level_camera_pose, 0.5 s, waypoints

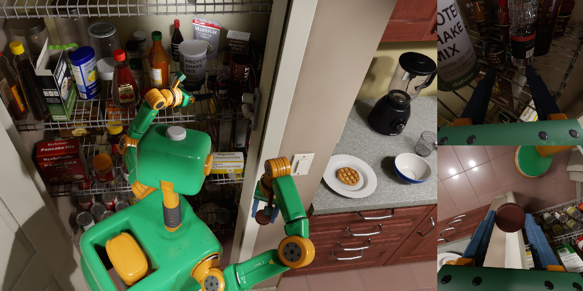R 180 947 580, -1 100 0, -96 -1 29, 45. L -11 883 1057, 66 37 65, 70 -1 -71, 48. Camera 2213, 4 74 67, 100 -5 0
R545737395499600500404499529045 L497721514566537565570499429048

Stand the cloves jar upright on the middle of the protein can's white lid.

R545737395499600500404499529036 L495723524561533572576498436048
